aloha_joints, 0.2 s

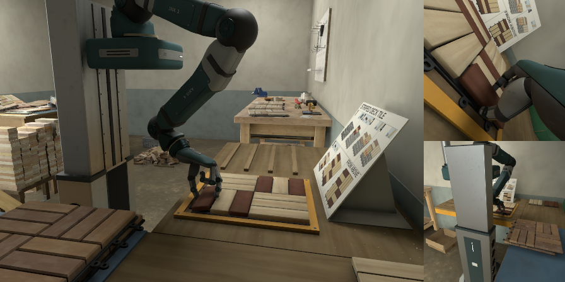R joints 20 101 130 -103 -24, 287 -81 36, 20 -33 -92, 98 -1 22, 26, tips 15 19 124, 15 74 126, 6 45 62. Torso joints 918. Base. Camera 483 -857 366, -22 95 -22, 97 23 0
[0.346, 1.755, 2.265, -1.799, -0.411, 0.27, 0.015, 0.019, 0.124, 0.015, 0.074, 0.126, 0.006, 0.045, 0.062, 0.918, 0.000, 0.000, 0.000]

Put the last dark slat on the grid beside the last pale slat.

[0.343, 1.756, 2.262, -1.796, -0.410, 0.11, 0.016, 0.029, 0.123, 0.016, 0.064, 0.124, 0.006, 0.045, 0.062, 0.918, 0.000, 0.000, 0.000]
